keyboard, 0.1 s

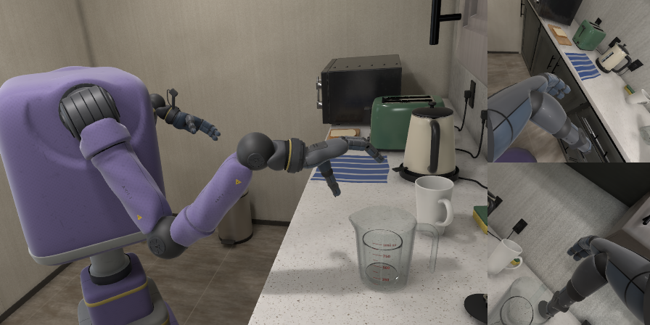R 185 313 706, 65 76 0, 76 -65 1, 83, tips 17 -11 104, 26 92 107, 7 92 107. L -167 357 1249, 53 42 -74, -61 -41 -67, 83, tips 17 11 104, 26 -92 107, 7 -92 107. Camera 1477, -4 35 93, 99 10 0

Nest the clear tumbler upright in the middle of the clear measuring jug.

R> a1
